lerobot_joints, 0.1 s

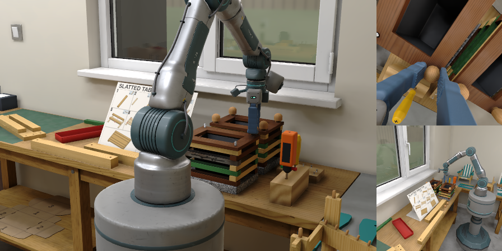R joints 23 25 105 0 49 69, 513 -201 187, 0 0 -100, 100 -4 0, 30. Torso joints 133. Base. Camera -1130 -325 647, 94 21 -27, 22 -98 0
{"j1.pos": 22.6, "j2.pos": 25.2, "j3.pos": 105.2, "j4.pos": 0.0, "j5.pos": 49.4, "j6.pos": 69.4, "grip.pos": 33, "t1.pos": 133.1, "forward.pos": 0.0, "left.pos": 0.0, "turn_left.pos": 0.0}

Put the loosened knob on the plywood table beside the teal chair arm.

{"j1.pos": 22.5, "j2.pos": 25.1, "j3.pos": 105.3, "j4.pos": -0.1, "j5.pos": 49.5, "j6.pos": 66.4, "grip.pos": 21, "t1.pos": 133.0, "forward.pos": 0.0, "left.pos": 0.0, "turn_left.pos": 0.0}
